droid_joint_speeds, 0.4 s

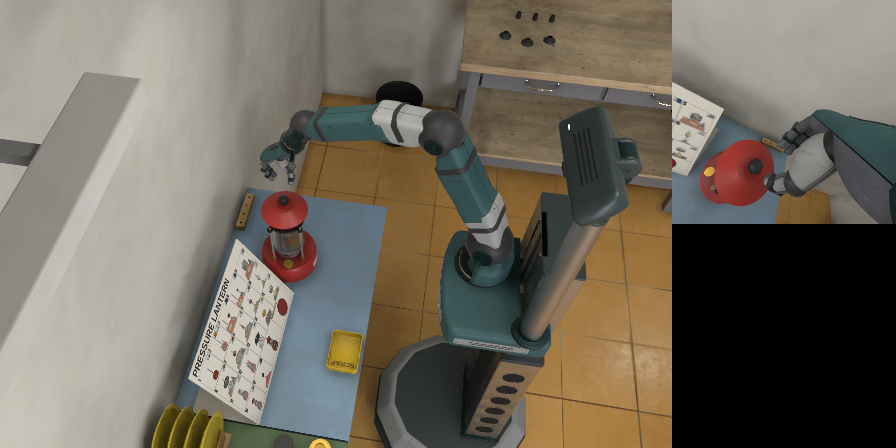R joints 17 23 95 35 0, 613 -156 413, -16 5 -99, 94 -29 -17, 42, tips 15 18 124, 21 75 126, 4 75 125. Torso joints 785. Base. Camera 280 920 1763, 10 -57 -81, -99 -16 0

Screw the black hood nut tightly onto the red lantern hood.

done
